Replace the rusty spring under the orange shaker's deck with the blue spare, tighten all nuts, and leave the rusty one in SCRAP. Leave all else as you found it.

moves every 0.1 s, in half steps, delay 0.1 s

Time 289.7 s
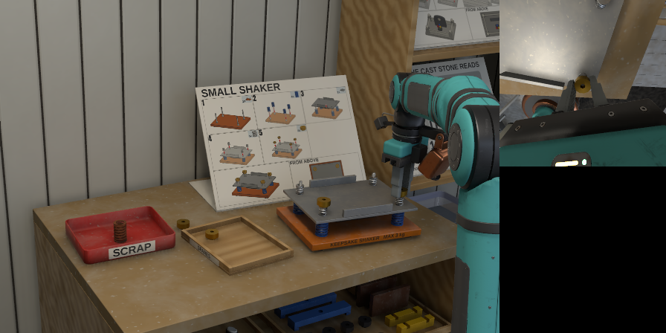C521 R590667643500600500576500565027

R503502499500558500500
hold
hold
hold
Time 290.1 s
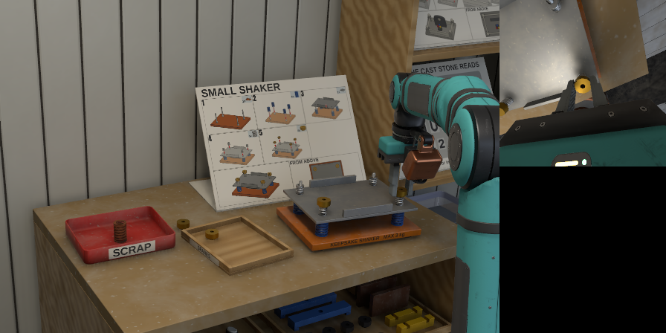C521 R590667643500600500597500525027

R502502499500454500514
R502502499500408500500
R504502501500372500500
R504500502500364500500
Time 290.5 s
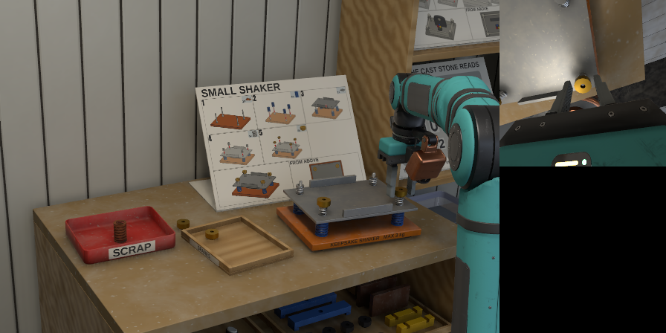C521 R590667643500600500590500544041

R504500501500362500500
R503500500500362500500
R502500499500360500500
R502502499502362499500
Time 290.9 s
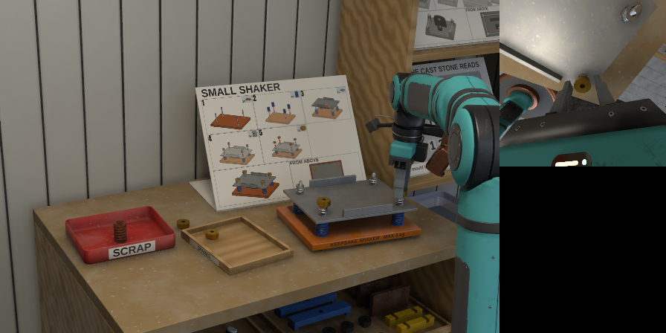C521 R590667643500600500530501595041

R502502500502362500500
R504500500502362500500
R502500501500362500500
R503500499500362500500
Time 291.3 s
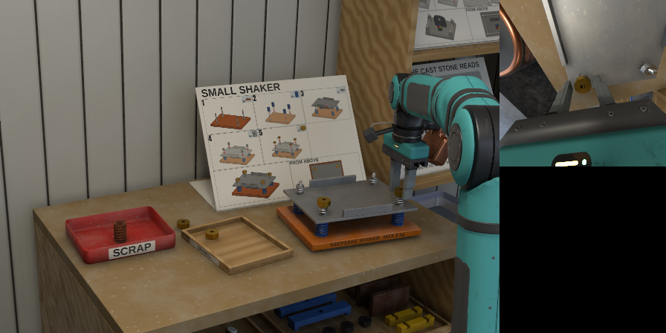C521 R590667643500600500451500587041

R503502500500362500500
R504500499500362500500
R504500500500362500500
R502500500499362502500
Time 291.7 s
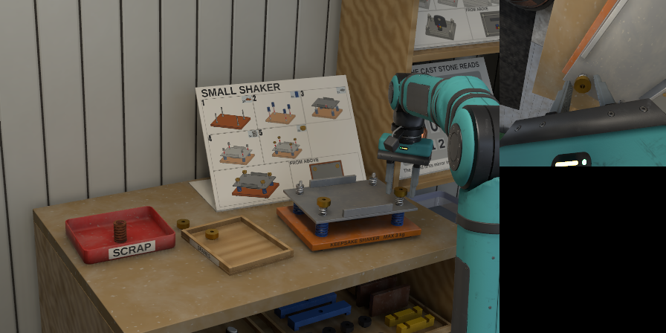C521 R590667643500600500403500524041

R502502500500362502500
R502502500500362502500
R504502500500362500500
R503500499500362500500
